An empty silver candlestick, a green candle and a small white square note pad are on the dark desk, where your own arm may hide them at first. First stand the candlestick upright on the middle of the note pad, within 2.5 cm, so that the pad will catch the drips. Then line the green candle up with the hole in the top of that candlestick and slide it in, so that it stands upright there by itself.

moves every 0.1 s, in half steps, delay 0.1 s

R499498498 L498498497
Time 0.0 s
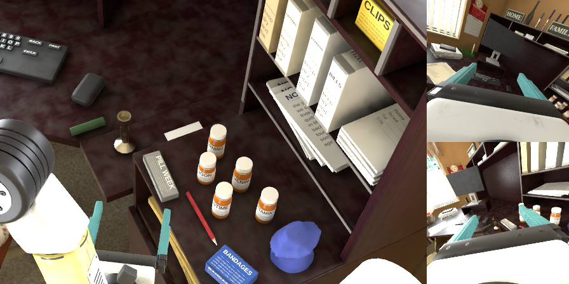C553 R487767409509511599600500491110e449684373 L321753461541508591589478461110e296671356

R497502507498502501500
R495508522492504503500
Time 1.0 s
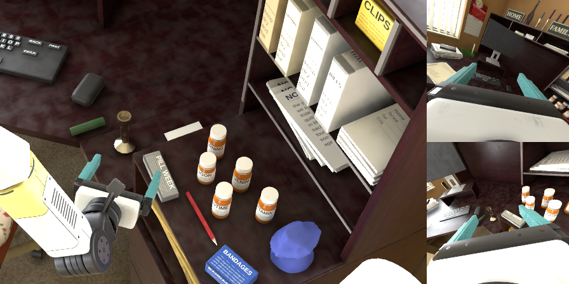C553 R482779441521544587597506474109e428673380 L321753461541508591590478461110e296671356

R485540586469514508500
R485540586471514510493
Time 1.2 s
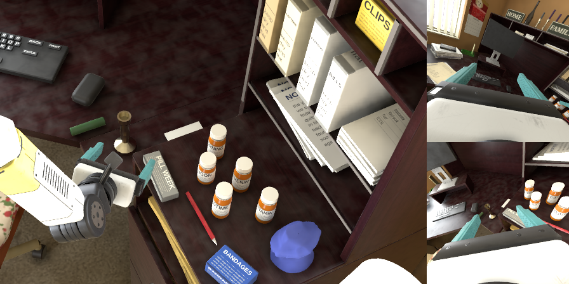C553 R480784451523554581595505469098e423671382 L321753461541508591590478461110e296671356

R484542585471514510500
R483542583469514508494
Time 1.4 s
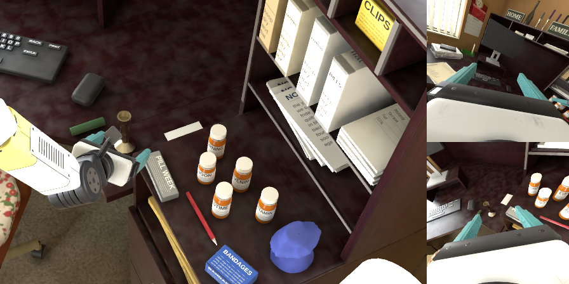C553 R479789461525564573593505464091e422671385 L321753461541508591590478461110e296671356

R483544583469514508500
R482546581471512510495
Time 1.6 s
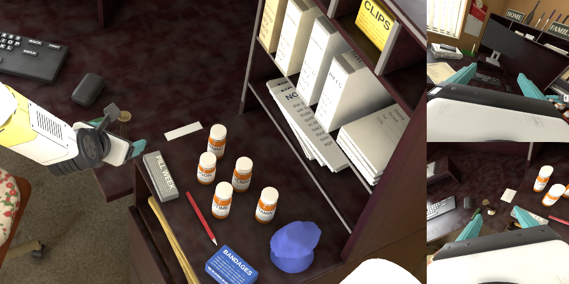C553 R477794470526573564591504458085e421673390 L321753461541508591590478461110e296671356

R483550580474512508500
R489550579477512505500
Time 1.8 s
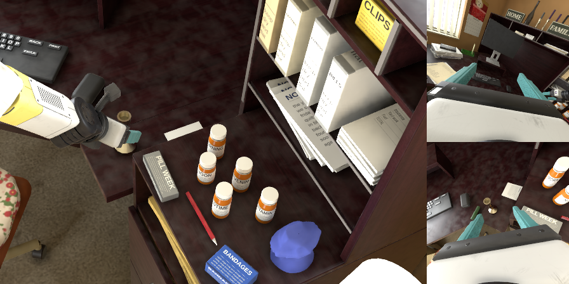C553 R475798477526579556589503455080e423676396 L321753461541508591589478461110e296670356

R486550574484508505500
R489546567492504503500
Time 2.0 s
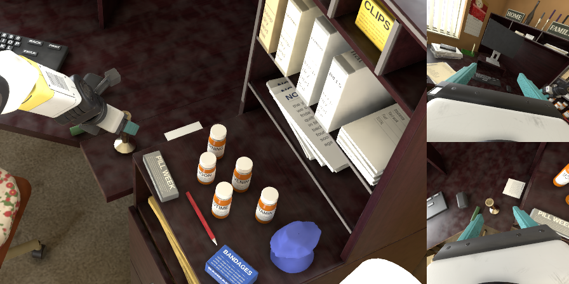C553 R473806489526585546587500450080e430681402 L321753461541508591589478461110e296670356

R485538558
R491526537
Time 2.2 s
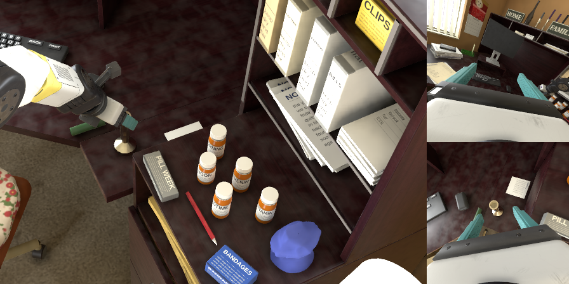C553 R472811496526586544586500449080e433687408 L321753461541508591590478461110e296670356

R495512518
R497502507
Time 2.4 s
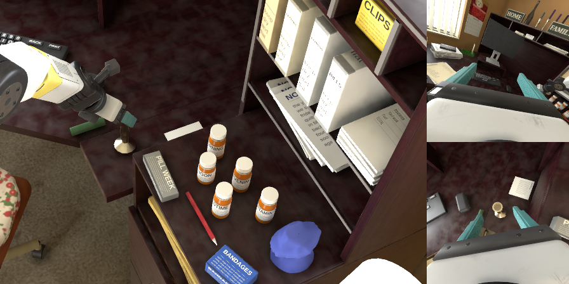C553 R471814500526586544586500449080e433690413 L321753461541508591589478461110e296670356

hold
hold
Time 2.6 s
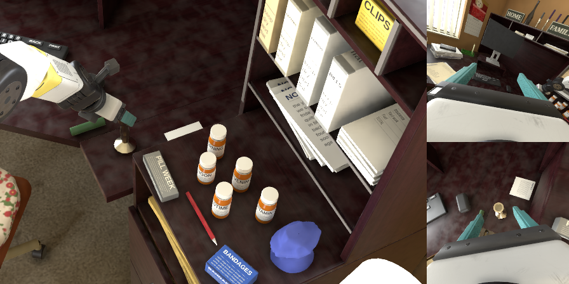C553 R471814500526586544586500449080e433690414 L321753461541508591589478461110e296670356

R499498498
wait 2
R499496496
hold
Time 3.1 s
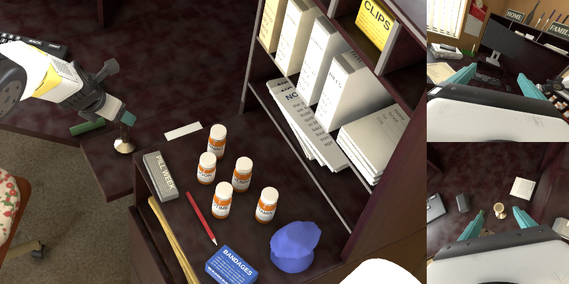C553 R471814500526586544586500449080e433690414 L321753461541508591589478461110e296670356

hold
R501500497500500500493
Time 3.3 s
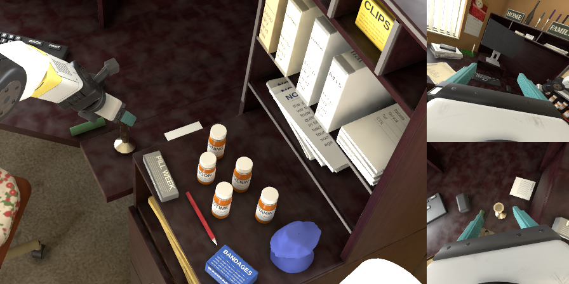C553 R471814500526586544586500449080e433690414 L321753461541508591589478461110e296670356

R504512502
R509526511500500500478
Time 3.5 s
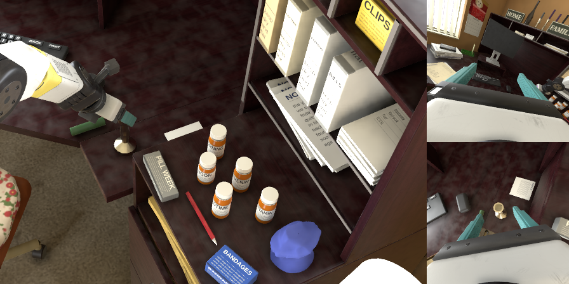C553 R471814500526586544586500449080e433690414 L321753461541508591589478461110e296670356

R515544519
R518558524500500500482
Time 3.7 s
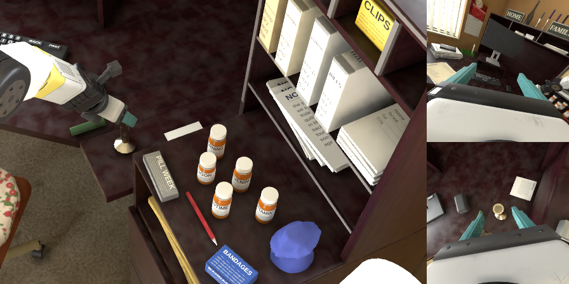C553 R473818502526586544586500449063e433693416 L321753461541508591589478461110e296670356

R516554525
R515542519
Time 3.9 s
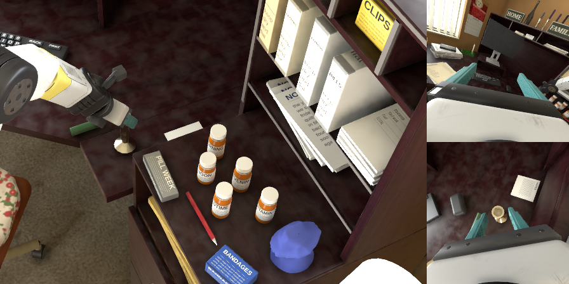C553 R474824504526586544586500449056e435698422 L321753461541508591589478461110e296670356

R512530514
R508520509
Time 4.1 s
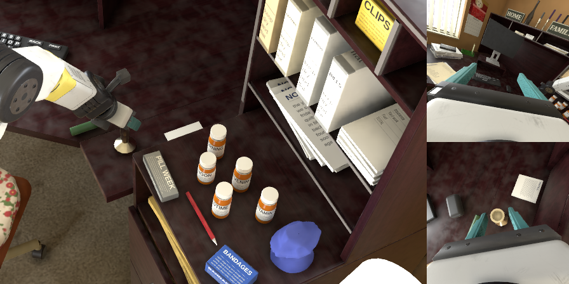C553 R476830507526586544586500450056e435702425 L321753461541508591589478461110e296670356

R504510502
hold
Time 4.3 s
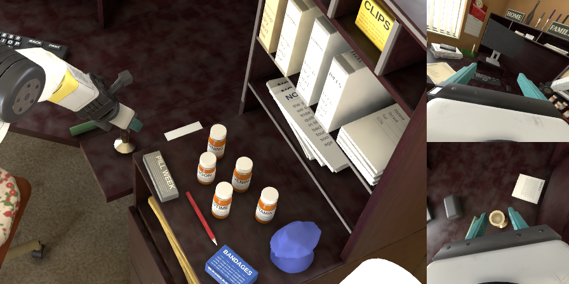C553 R477832508526586544586500449056e436705427 L321753461541508591589478461110e296670356

hold
R499496498502500499460
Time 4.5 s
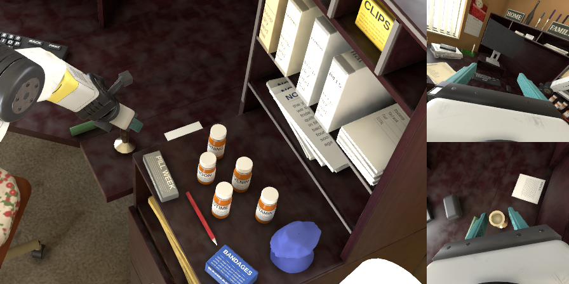C553 R477832508526586544586500449056e436705428 L321753461541508591589478461110e296670356

R499496498502500499460
R499496498500500500460
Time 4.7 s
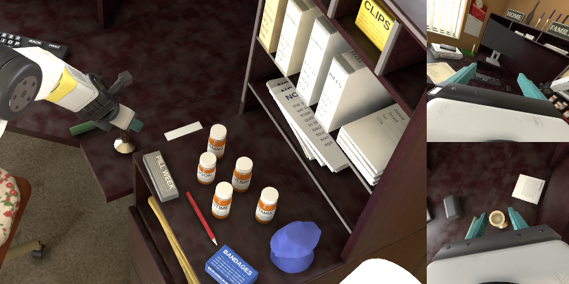C553 R477832508526586544586500450056e434705428 L321753461541508591589478461110e296670356

hold
R501498497500500500460
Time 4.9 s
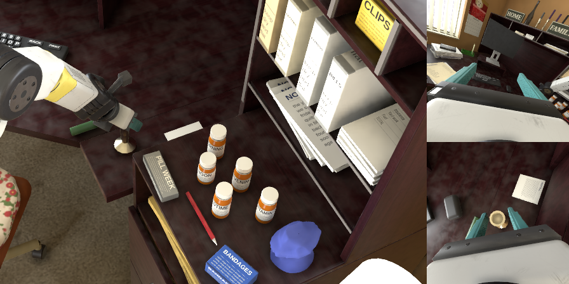C553 R477832508526586544586500449043e435705428 L321753461541508591589478461110e296670356

R499498498500500500467
hold
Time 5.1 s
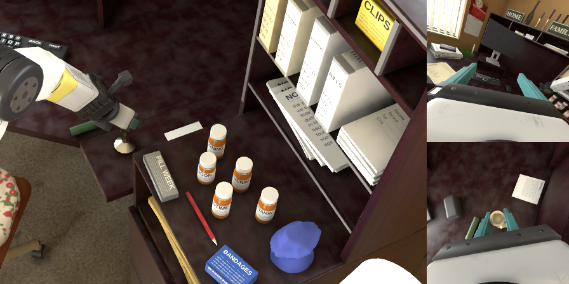C553 R477832508526586544586500449031e435705428 L321753461541508591589478461110e296670356

hold
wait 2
R501480497
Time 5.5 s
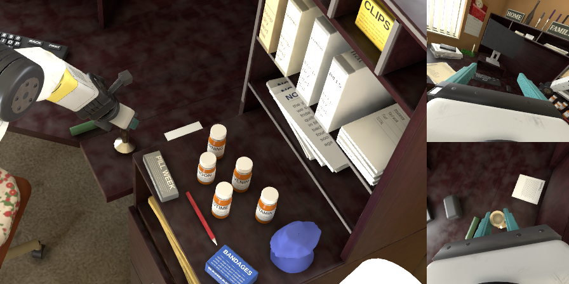C553 R477832508526586544586499449031e435705428 L321753461541508591589478461110e296670356

R506460498501502502500
R530444502503508501500
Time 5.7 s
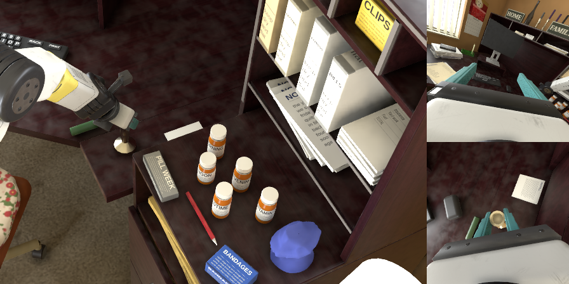C553 R477832508526586544586499449031e436704427 L321753461541508591589478461110e296670356

R557444503502516499500
R583464506500524500500
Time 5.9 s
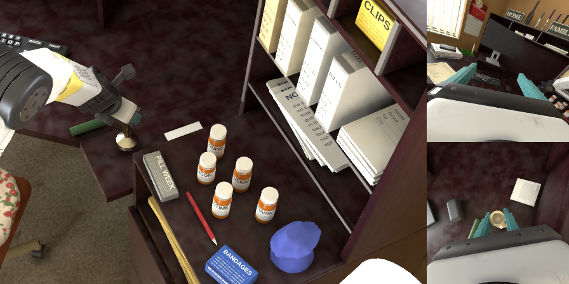C553 R478827508527586544585500448031e440703422 L321753461541508591589478461110e296670356

R598486507500530500500
R605496507502532499500
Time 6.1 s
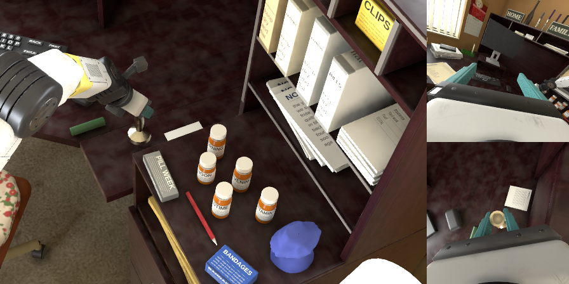C553 R489821510531586541580500440031e445704419 L321753461541508591589478461110e296670356

R604496508502532499500
R596502508502526499500
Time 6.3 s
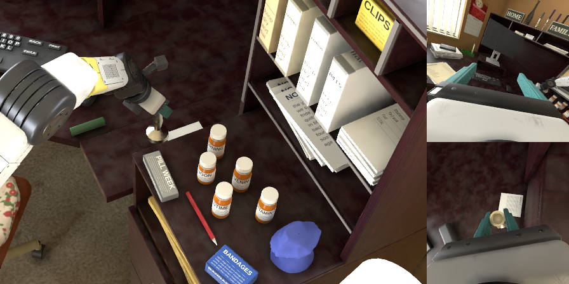C553 R497821510534586537574500433031e449710420 L321753461541508591589478461110e296670356

R582510508502516499500
R553520504502508499500
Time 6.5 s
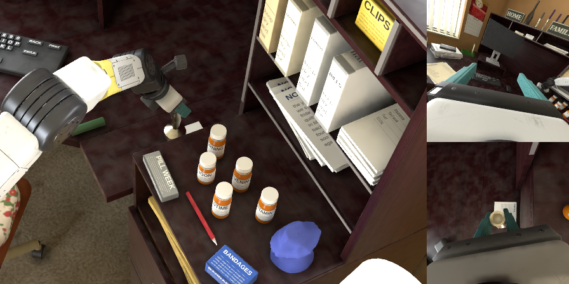C553 R511822512539586532564500423031e453716422 L321753461541508591589478461110e296670356

R523524502
R506514498
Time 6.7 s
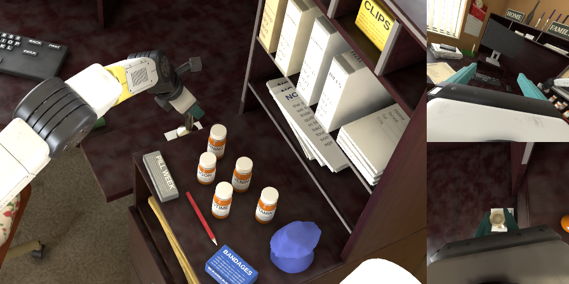C553 R517823513540586531562500421031e456722423 L321753461541508591589478461110e296670356

hold
hold
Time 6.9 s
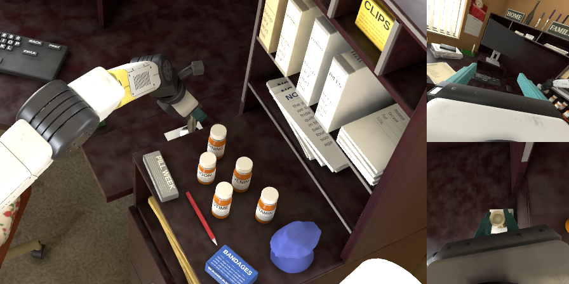C553 R519826513541586531561500421031e456724423 L321753461541508591589478461110e296670356

hold
R499510498
